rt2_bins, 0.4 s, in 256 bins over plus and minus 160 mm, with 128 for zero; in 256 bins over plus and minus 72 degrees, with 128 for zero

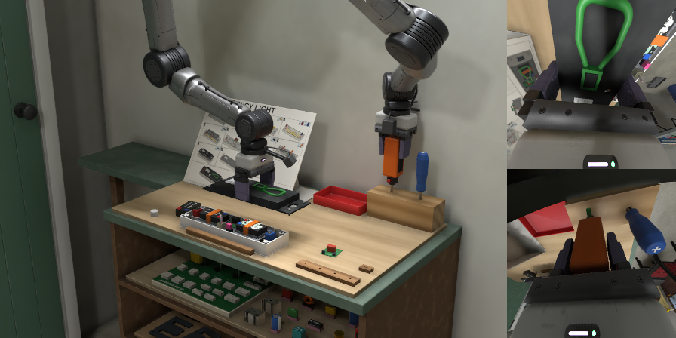R 463 -223 197, 0 1 -100, 17 -99 -1, 47. L 149 -24 115, 0 0 -100, -99 -17 0, 90. Base. Camera -922 -1266 737, 62 72 -33, 76 -65 -1

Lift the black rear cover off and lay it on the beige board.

0 128 128 128 128 128 128 87 157 131 93 128 128 128 38 128 128 128
